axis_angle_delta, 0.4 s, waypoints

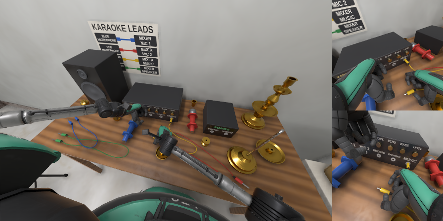R 393 158 13, 1 45 -89, 100 -4 -1, 17, tips 17 25 107, 17 69 108, 6 43 74, -10 40 66, -22 40 59. L 431 228 110, -3 -45 -89, -100 7 0, 17, tips 17 -25 106, 17 -69 108, 6 -43 74, -10 -40 66, -21 -39 59. Base. Head 14 45. Camera 102 20 594, 65 17 -74, 24 -97 -1

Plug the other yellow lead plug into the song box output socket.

right position: 0.0 0.0 -2.0; rotation: 0.86 -0.45 -0.22 0.1; thumb: 0.0 0.0 0.0; index: -0.1 0.0 0.0; middle: 0.0 0.0 -0.1; ring: 0.0 0.0 0.0; little: 0.0 0.0 0.0
left position: 0.0 0.0 0.0; gripper: 1.6; thumb: 0.0 0.0 0.0; index: 0.0 0.0 0.0; middle: 0.0 0.0 0.0; ring: 0.0 0.0 0.0; little: 0.0 0.0 0.0
